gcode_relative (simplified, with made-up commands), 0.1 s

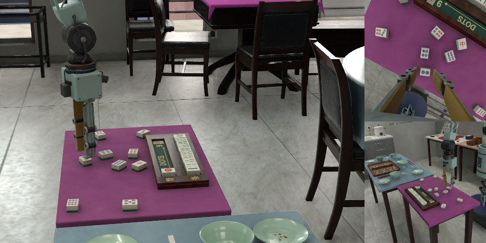R 556 446 57, 0 0 -100, 75 -66 0, 55. Base. Camera 1344 -1051 736, -29 90 -34, 95 31 0

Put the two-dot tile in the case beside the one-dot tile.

G91 G1 X0.0 Y0.0 Z-5.5
